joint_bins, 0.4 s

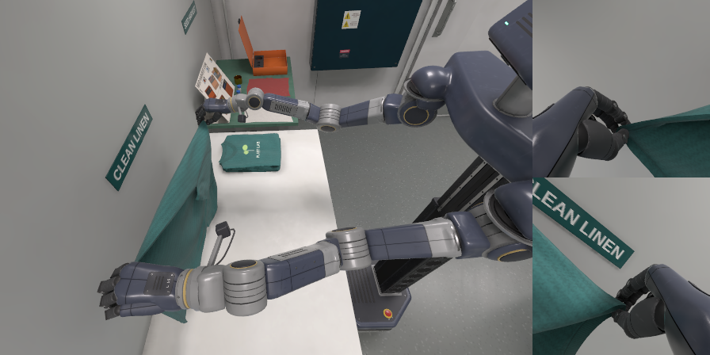R joints 28 66 -31 44 42 -29 -13, 820 -355 421, 62 0 -78, 78 0 62, 0, tips 17 45 122, 20 61 126, 4 59 125, -13 53 122, -28 55 109. L joints 0 75 30 52 7 -44 -35, 821 308 573, 73 0 -68, -68 0 -73, 0, tips 15 -48 121, 23 -58 125, 4 -57 124, -13 -52 122, -28 -54 110. Torso joints 743. Base. Camera 539 427 1030, 4 -62 -78, -100 1 -5

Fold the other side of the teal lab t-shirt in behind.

140 98 126 161 113 120 135 0 128 128 128 128 128 128 128 128 128 128 128 128 128 128 128 122 98 130 168 133 109 128 1 128 128 128 128 128 128 128 128 128 128 128 128 128 128 128 128 128 128 128
